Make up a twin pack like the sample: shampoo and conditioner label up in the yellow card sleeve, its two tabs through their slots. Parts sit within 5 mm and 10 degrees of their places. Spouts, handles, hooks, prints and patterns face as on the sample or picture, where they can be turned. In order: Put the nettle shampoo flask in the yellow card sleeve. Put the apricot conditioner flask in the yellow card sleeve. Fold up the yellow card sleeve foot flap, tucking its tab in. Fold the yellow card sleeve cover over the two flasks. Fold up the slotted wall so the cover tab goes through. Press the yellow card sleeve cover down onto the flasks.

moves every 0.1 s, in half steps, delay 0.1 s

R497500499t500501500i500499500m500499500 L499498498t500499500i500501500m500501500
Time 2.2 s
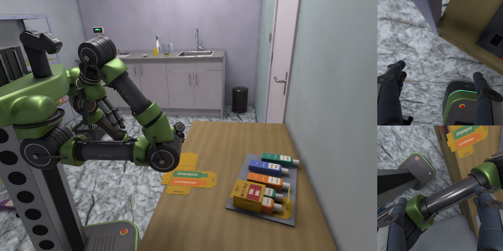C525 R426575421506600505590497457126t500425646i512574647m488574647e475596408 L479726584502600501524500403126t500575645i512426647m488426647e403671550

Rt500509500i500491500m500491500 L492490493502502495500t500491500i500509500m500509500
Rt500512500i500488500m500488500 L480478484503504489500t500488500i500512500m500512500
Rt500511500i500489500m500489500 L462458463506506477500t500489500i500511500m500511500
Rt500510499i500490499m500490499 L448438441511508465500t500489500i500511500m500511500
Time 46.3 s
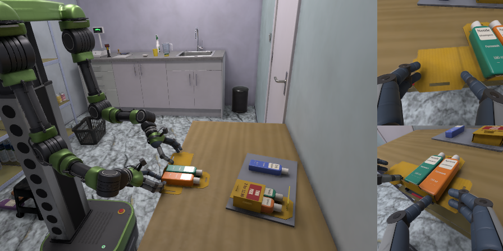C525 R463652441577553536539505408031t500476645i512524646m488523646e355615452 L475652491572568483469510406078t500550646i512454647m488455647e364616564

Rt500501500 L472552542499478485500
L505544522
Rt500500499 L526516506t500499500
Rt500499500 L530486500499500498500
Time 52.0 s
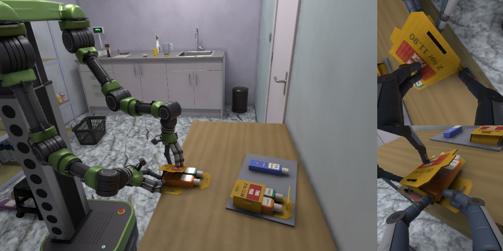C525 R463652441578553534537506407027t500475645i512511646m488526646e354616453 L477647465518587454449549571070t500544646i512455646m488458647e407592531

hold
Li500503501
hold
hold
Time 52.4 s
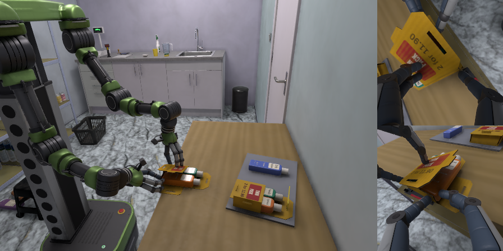C525 R463652441578553534537506407024t500475645i512506644m488526646e354616452 L477647465518587454449549571070t500544646i512457647m488458647e407592531

Li500502500
hold
R499508503499500507500
R500506504494500514500
R502506504490496524500
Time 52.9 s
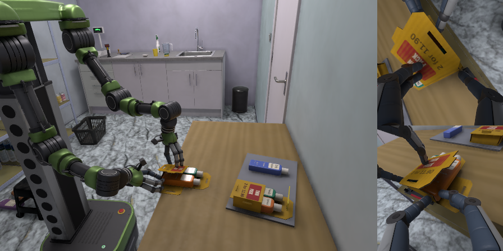C525 R463652441577554534537506407024t500475645i512506644m488526646e354616452 L477647465518587454449549571069t500544646i512458647m488458647e407592531

R503506505486496533500 Li500500499
R505504504482494539500
R506504506480494543500i500497500m500498500
R506506506480494540500i500496499m500499500
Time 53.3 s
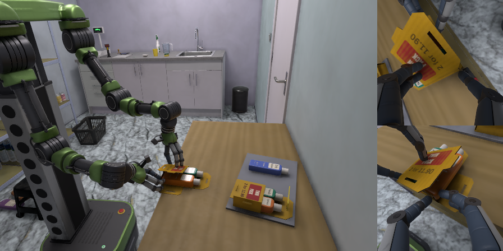C525 R463652441567567532539505408022t500476645i512506644m488524646e357615451 L477647465518587454449549571069t500544646i512458646m488458647e407592531

R506506506481494537500i500494499m500501500 Li500499500
R504506507485496528500t500502500i500492498
Ri500492498m500503501
Rt500501500i500492497
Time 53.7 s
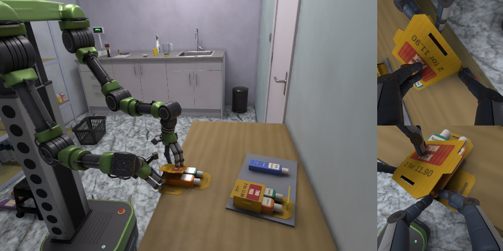C525 R464652441554579528541503409020t500477645i512505645m488523645e364613449 L477647465518587454449549571069t500544646i512458646m488458647e406592531

R498506505498500505500 Li500499501
hold
Ri500503499 Li500499501
Ri500505500
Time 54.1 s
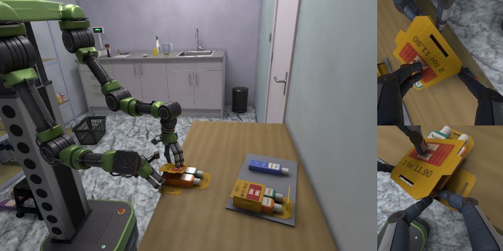C525 R464652442551582526542503409018t500477645i512502645m488523645e365613449 L477647465518587454449549571070t500544646i512457647m488458647e406592531

L500498500502500499500t500503500i500495500m500496500
Ri500503500m500502501 L503496496505502502500
R499506503i500499500m500501501 L505498493509506504500i500495500
L506500490513510507500
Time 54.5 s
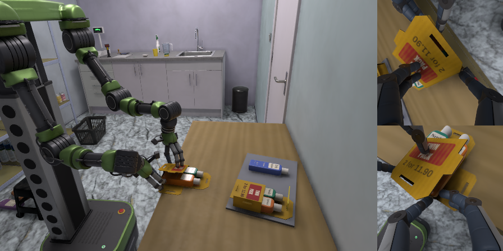C525 R464652442551582526542503409021t500478645i512507644m488524645e365613449 L477647465518587455449548572075t500546646i512453647m488455647e407592531

L506504490518512508500
L504506491519512510500
L504508491521512509500i500500499
L503508494521514509500
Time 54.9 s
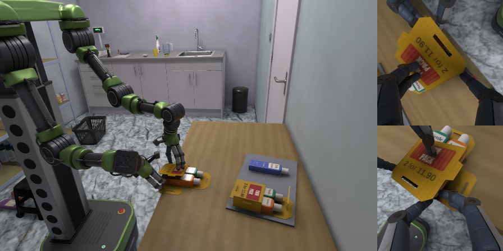C525 R464652442551582526542503409020t500478645i512505644m488524645e365613449 L478647463512591460451540577077t500547646i512452647m488454647e411585526

L502506495518512508500i500502500
L500504496514510506500
L499504498509508504500
Ri500499500 L496504500i500501500
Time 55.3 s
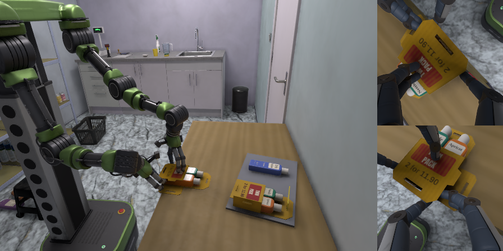C525 R464652442551582526542503409020t500477645i512505644m488524645e365613449 L478648462506595469455530584076t500547646i512453647m488454646e417573519

hold
Ri500498500 Lm500499501
hold
Ri500497499
Lm500498501
R501504493496502500500i500498499m500501500 L495504503
R505498475486502499500i500501500m500501500 Lm500498502
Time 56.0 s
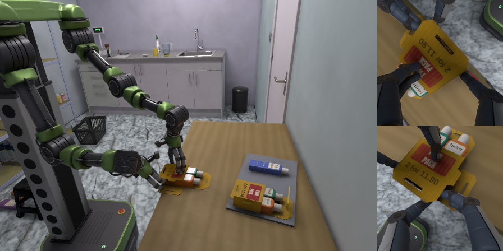C525 R464652442551582526542503409020t500477645i512505645m488523645e365613449 L479648462505595470456529585076t500547646i512454647m488454646e418570517

R503494460484504488500t500499500i500502500m500502500
R497492456494504472500t500498500i500504501m500504501 L495504503
R485494458506506456500t500496500i500505501m500505501 Lm500502501
R475498461514512450500t500492500i500514501m500509501
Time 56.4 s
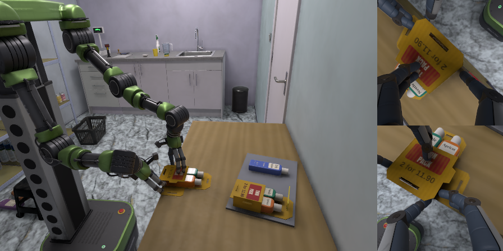C525 R464652437555581521541495409023t500475645i512506645m488525645e364613449 L479649461505595470457529585078t500547646i512454647m488450647e419570517

R467506459515526456500t500483500i500524502m500517501 Lm500504500
R463514456509544470500t500477500i500531502m500524501
R455520458505558484500t500474500i500536501m500528500 Lm500505500
R451522467502566495500t500474500i500535500m500527500 Lm500506500
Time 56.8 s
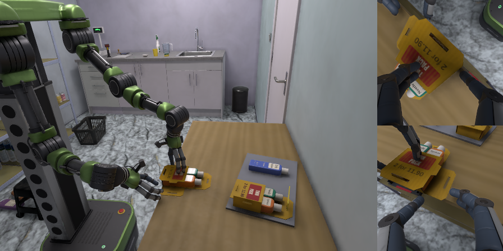C525 R460652430575564516527493404064t500456646i512531647m488544647e353616452 L479649461505595470457529585078t500547646i512454647m488450647e419570517

R447524474502570499500t500473500i500535499m500525499 Lm500507500
R448528480501572502500i500521500
R462528479499568503500i500512499m500509499 Lm500508500
R480530475495562503500i500507499m500503500 Lm500508500
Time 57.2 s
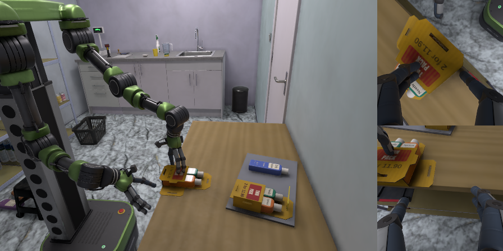C525 R453656425577563489491494401126t500427646i512568647m488572646e339616462 L479649461505595470457529585078t500547646i512454647m488451647e419569517

R500522470493548504500 Lm500509500
R520510474495534503500
R525492480496520502500 Lm500509500
R521472489
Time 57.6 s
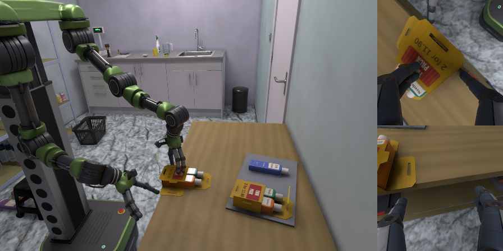C525 R452660420571564470468491406126t500425646i512574646m488574646e333616465 L478648461505595470457529585077t500547646i512454647m488452647e419569517

R512460498 Lm500509500
R509452504 Lm500509500
R509454513 Lm500509500
R515458519
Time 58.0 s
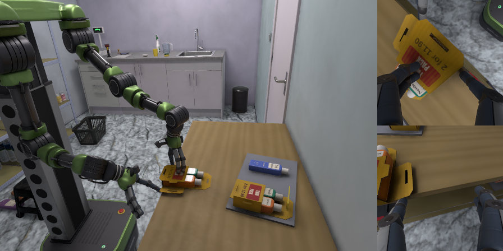C525 R455655419569565467464490407126t500426646i512574646m488574647e335616464 L479648461505595470457529585077t500547646i512454647m488453646e419569517

R518466525 Lm500509500
R517474523t500497499
R511486521t500497498
R506490520t500497498
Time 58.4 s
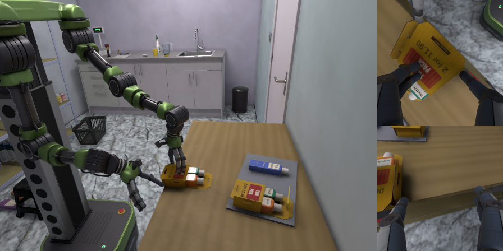C525 R457650421569564466464490407126t500427647i512574646m488574647e335616463 L479648461505595470457529585076t500547646i512454647m488455646e419570517

R502494517t500496498
Rt500494498 Lm500506501
R500498509t500494498
Lm500504501
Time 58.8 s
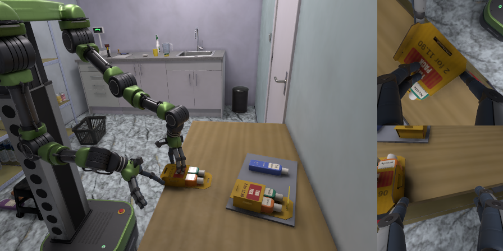C525 R458649423569564466464490407126t500428647i512574646m488574647e335616463 L479648461505595470456529585075t500547646i512454647m488457646e419570517

Rt500493497 Lm500503501
Rt500492496
Lm500502501
R504496495t500491496 Lm500501501
R512490476500498500500t500490495
R543482457498488505500 Lm500500501
R591476445493474513500t500492496
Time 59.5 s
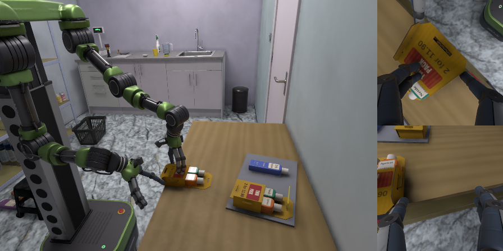C525 R458649423569564466464490407126t500425646i512574646m488574647e336616463 L479648462506595470456529585075t500547646i512454647m488456646e419570517

R635474444487458523500t500498499 Lm500500501
R668476449484448529500t500504502 Lm500500501
R684478463484444534500t500507503
R692482482484444534500t500507503
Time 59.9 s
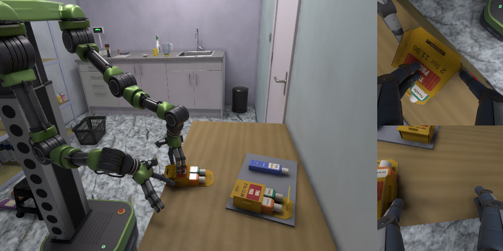C525 R475647415568569475482483403126t500419642i512574646m488574647e357615452 L479648462505595470456529585077t500547646i512454647m488452647e419570517

R684490506486446533500t500503502
R669496528486450530500
R639500548488458524500
R595504563491470516500 L491504505504500503500m500503500
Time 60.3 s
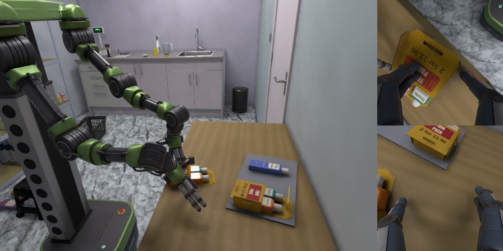C525 R500646413562577486510475404126t500425645i512574646m488574647e392599438 L479648461505595470456529585077t500547646i512454647m488453647e418570517

R552506563494480510500
R517506552
R496502536
R485500519
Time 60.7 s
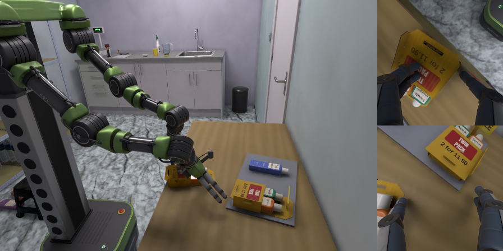C525 R515647422556582492528472408126t500425646i512574646m488574647e407587438 L479648461505595471456529585077t500547646i512454647m488453646e419569517

R483500511
hold
L492504506
hold
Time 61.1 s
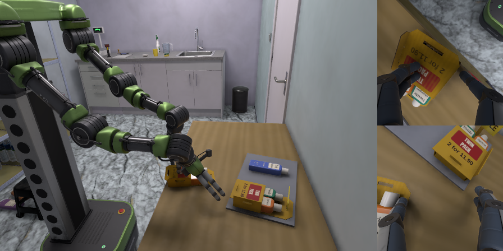C525 R513647424556582493529472408126t500425646i512574646m488574647e405590439 L479648461505595471456529585077t500547646i512454647m488453646e419569517

R496498502 Lm500504501
Rt500499499
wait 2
R503496496497504499500t500498499
R508494494494510501500
R514492492491514500500
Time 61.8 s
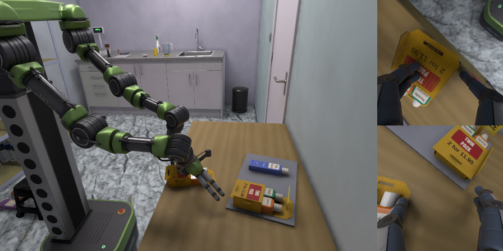C525 R513647424556582493529472408126t500426645i512574646m488574647e405590439 L479648461505595471456529585076t500547646i512454647m488453646e419569517

R523492497491514500500
R529494503493512499500t500501500
R532496510
R530498518
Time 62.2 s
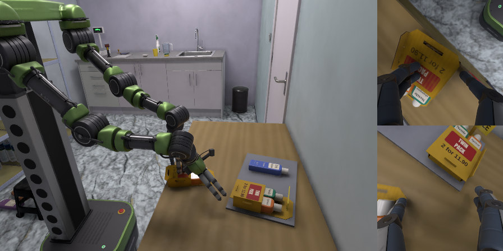C525 R516646423555582485522469408126t500424645i512574646m488574647e407588440 L479648461505595471456529585077t500547646i512454647m488453646e419569517

R526496527
R516498534 Lm500505501
R508498536
R496498531
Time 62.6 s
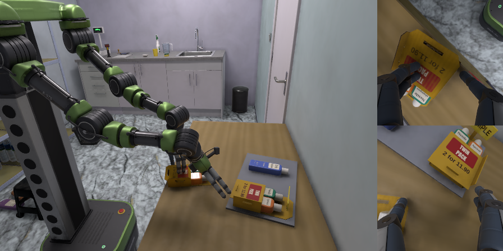C525 R521646426555582484521468408126t500425645i512574646m488574647e410585441 L479648461505595471456529585076t500547646i512454647m488453646e419569517

R489498522500498500500
R482498512
R480498506
R479500502503498501500
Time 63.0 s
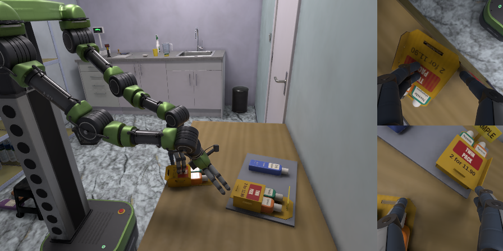C525 R520646430555582484521468408126t500425645i512574646m488574647e409587443 L479648461505595471456529585076t500547646i512454647m488453647e419569517

R482500500
R487500500t500499500
R494500501
R505500504502496499500
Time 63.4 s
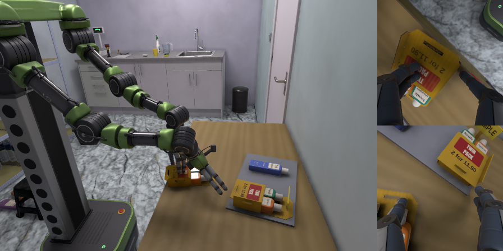C525 R517646430555582485522469408126t500426645i512574646m488574647e407589443 L479648461505595471456529585076t500547646i512454647m488453647e419569517

R516500509502494499500
R525500521502492499500t500499500
R529500532503494501500
R523500542504494500500
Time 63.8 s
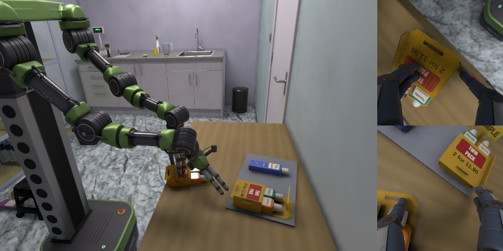C525 R518647430555582487523470408126t500425645i512574646m488574647e409587443 L479648461505595471456529585076t500547646i512454647m488453647e419569517

R515500549504494500500t500501500
R507500551504492500500
R501500549
R493498538
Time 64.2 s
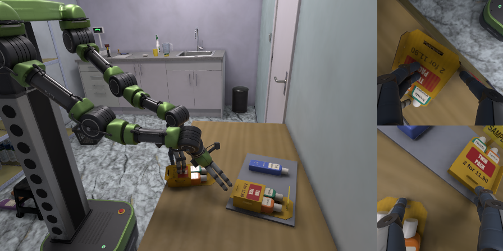C525 R522647437556583491527472408126t500425645i512574646m488574647e412584445 L479648461505595471456529585076t500547646i512454647m488454647e419569517

R485498526502498499500
R481498515
R480500509
R480498504
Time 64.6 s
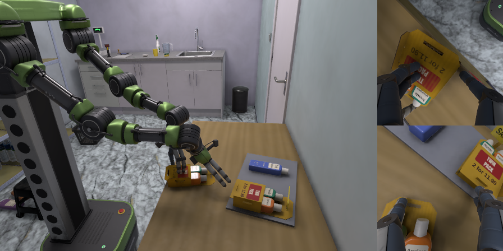C525 R521647442556583493529473408126t500425645i512574646m488574647e410586447 L479648461505595471456529585076t500547646i512454647m488453647e419569517

R481500503
R485498501
hold
Rt500499500
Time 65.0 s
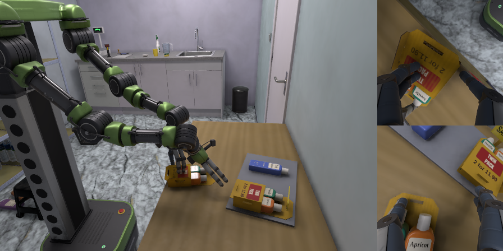C525 R519647442556582493529473408126t500425645i512574646m488574647e407589447 L479648461505595471456529585076t500547646i512454647m488453647e419569517

hold
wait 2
R505500497
R511500492
R514498484
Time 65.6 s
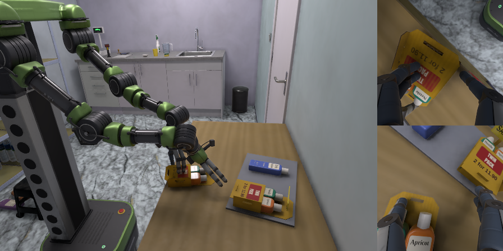C525 R518647442556583493528473408126t500425645i512574646m488574647e407589447 L479648461505595471456529585076t500547646i512454647m488453647e419569517

R511498474
R502498470 Lm500505500
R493498470
R479498477
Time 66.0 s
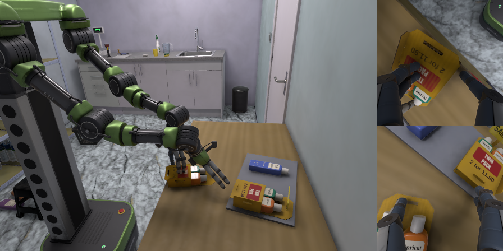C525 R520647439556583493529473408126t500425645i512574646m488574647e410586445 L479648461505595471456529585076t500547646i512454647m488453647e419569517

R467498486
R464498492
R465498494 Lm500506501
R473498492
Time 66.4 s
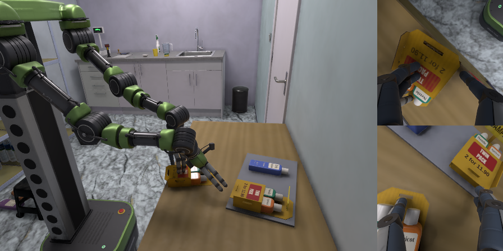C525 R517647436556583493529473408126t500425645i512574646m488574647e406590444 L479648461505595471456529585076t500547646i512454647m488453646e419569517

R483498489 Lm500506501
R492498486
R497498486
hold
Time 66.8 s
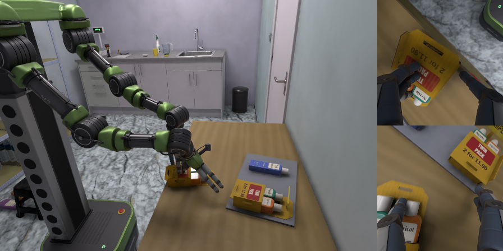C525 R513647434556582493529473408126t500424645i512574646m488574647e403592444 L479648461505595471456529585077t500547646i512454647m488453646e419569517

R497496495t500501501
R496490500t500502501
R494480506t500503501
R489466506 Lm500507501
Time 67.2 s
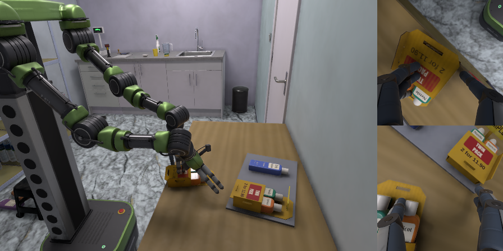C525 R513647433556583493528473408126t500423645i512574646m488574647e403592443 L479648461505595471456529585077t500547646i512454647m488453646e419569517

R487456500t500503501
R479458482t500501500
R474466460t500499500
R470480439
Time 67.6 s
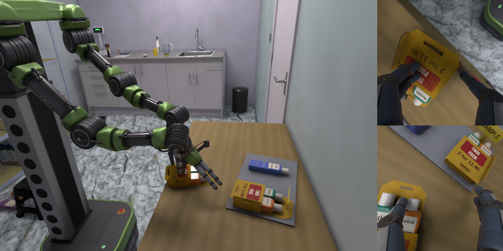C525 R512642433556583493529473408126t500426646i512574646m488574647e402593443 L479648461505595471456529585076t500547646i512454647m488454647e419569517

R470492427
R472506431
R476518442
R483526464
